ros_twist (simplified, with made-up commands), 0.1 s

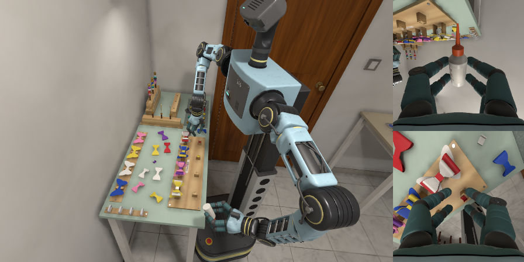R 191 -269 107, 0 0 -100, -85 -52 0, 23, tips 18 -20 131, 19 20 131, -19 20 131, -19 -19 131. L 254 289 168, 71 -64 -31, 67 74 0, 27, tips 19 21 131, 19 -23 131, -19 -22 131, -19 21 131. Base. Camera 459 689 963, -21 -73 -65, -97 22 7

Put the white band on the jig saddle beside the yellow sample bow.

right_twist: {linear: {x: -0.018, y: -0.262, z: -0.030}, angular: {x: -0.01, y: 0.01, z: 1.16}}
right_gripper: {position: 0.023}
right_thumb: {thumb_x: 0.000, thumb_y: 0.000, thumb_z: 0.000}
right_index: {index_x: 0.000, index_y: 0.000, index_z: 0.000}
right_middle: {middle_x: 0.000, middle_y: 0.000, middle_z: 0.000}
right_ring: {ring_x: 0.000, ring_y: 0.000, ring_z: 0.000}
left_twist: {linear: {x: 0.000, y: 0.000, z: 0.000}, angular: {x: 0.00, y: 0.00, z: 0.00}}
left_gripper: {position: 0.012}
left_thumb: {thumb_x: 0.000, thumb_y: 0.000, thumb_z: 0.000}
left_index: {index_x: 0.000, index_y: 0.000, index_z: 0.000}
left_middle: {middle_x: 0.000, middle_y: 0.000, middle_z: 0.000}
left_ring: {ring_x: 0.000, ring_y: 0.000, ring_z: 0.000}
cmd_vel: {linear: {x: 0.000, y: 0.000}, angular: {z: 0.00}}
